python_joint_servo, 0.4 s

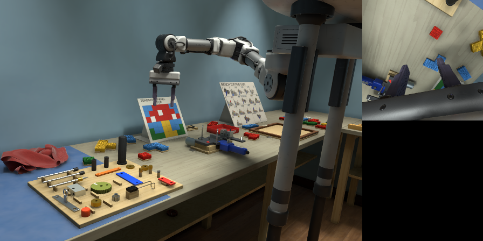R joints 34 108 -83 116 -71 88 -51, 617 193 224, -1 0 -100, 71 70 -1, 55. Torso joints 617. Base. Camera -254 925 397, 71 -68 -20, -68 -73 7
arm.servo_j([0.586, 1.877, -1.457, 2.031, -1.241, 1.540, -0.890])
arm.gripper.move(0.055)
torso.move(0.617)
base.move(0.000, 0.000, 0.000)

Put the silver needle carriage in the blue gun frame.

arm.servo_j([0.280, 1.883, -1.573, 1.872, -1.266, 1.480, -0.581])
